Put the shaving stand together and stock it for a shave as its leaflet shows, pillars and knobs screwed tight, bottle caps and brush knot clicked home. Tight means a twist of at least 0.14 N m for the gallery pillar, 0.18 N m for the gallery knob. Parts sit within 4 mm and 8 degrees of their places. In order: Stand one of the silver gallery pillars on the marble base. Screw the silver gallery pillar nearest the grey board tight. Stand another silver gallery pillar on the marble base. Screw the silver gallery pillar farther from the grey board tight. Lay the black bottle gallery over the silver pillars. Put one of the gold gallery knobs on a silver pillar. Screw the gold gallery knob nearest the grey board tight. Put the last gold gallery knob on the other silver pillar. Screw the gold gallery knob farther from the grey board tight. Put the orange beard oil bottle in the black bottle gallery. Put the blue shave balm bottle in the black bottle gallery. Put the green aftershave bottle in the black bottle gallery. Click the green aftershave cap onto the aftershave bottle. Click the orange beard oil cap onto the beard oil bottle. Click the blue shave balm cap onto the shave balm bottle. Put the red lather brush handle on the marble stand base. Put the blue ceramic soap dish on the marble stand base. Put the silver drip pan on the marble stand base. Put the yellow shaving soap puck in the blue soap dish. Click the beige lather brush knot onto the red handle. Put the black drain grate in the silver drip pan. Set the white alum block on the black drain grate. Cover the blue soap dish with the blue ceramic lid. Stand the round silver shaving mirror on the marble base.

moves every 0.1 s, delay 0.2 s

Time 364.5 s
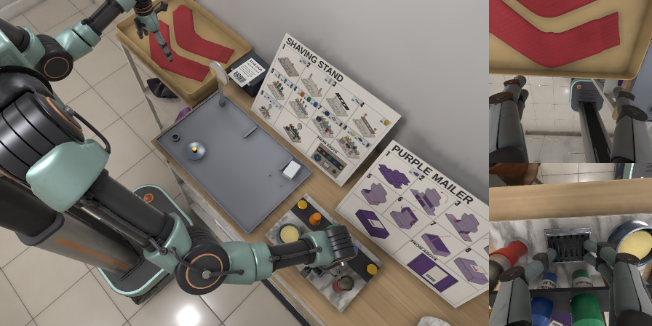C565 R550745288500600501430499572042t500469645i512528647m488528647e478655275 L422720463500600500569500428126t500575645i512426647m488426647e366677410

Ri500504500m500504500
Ri500502500m500502500
hold
R498492500500504500500t500492500i500508500m500508500
R498479501500510500500t500491500i500509500m500509500
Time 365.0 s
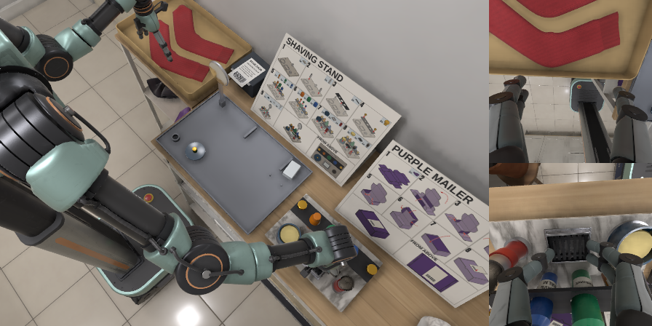C565 R550745288500600501430499572048t500467645i512532647m488532647e478655274 L422720463500600500569500428126t500575645i512426647m488426647e366677410

R498467504500520500500
R497460509500532500500
R496460515500541500500
R495465520500544500500
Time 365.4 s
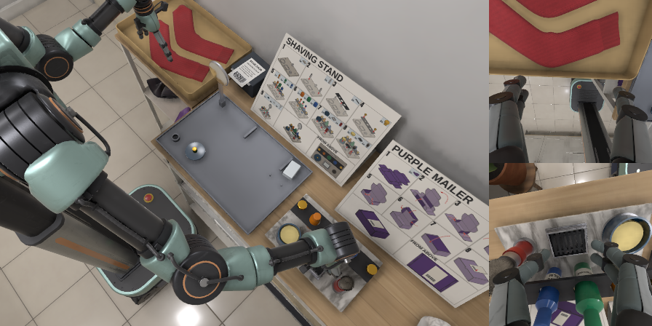C565 R550736289501600501447500585065t500459645i512540647m488540647e477650266 L423720463500600500569500428126t500575645i512426647m488426647e366677410

R494472524500546500500
R494477527500548500500
R494482528501549501500
R494486529501551500500
